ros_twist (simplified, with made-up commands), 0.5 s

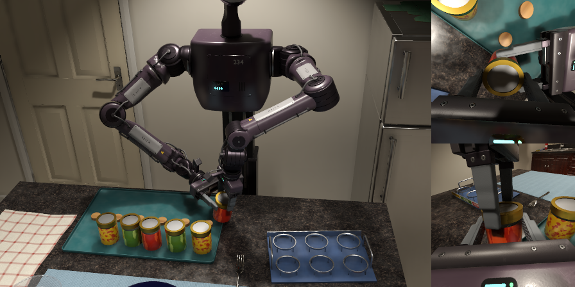R 402 0 102, 63 75 -21, 76 -64 0, 62. L 410 10 120, -17 -19 -97, -82 -52 25, 69. Base. Camera 1720 225 1101, -85 -16 -49, -16 99 -4

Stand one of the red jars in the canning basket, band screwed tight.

right_twist: {linear: {x: 0.000, y: 0.000, z: -0.001}, angular: {x: 0.00, y: 0.01, z: 0.00}}
right_gripper: {position: 0.080}
left_twist: {linear: {x: 0.000, y: 0.000, z: 0.000}, angular: {x: 0.00, y: 0.00, z: 0.00}}
left_gripper: {position: 0.056}
cmd_vel: {linear: {x: 0.000, y: 0.000}, angular: {z: 0.000}}
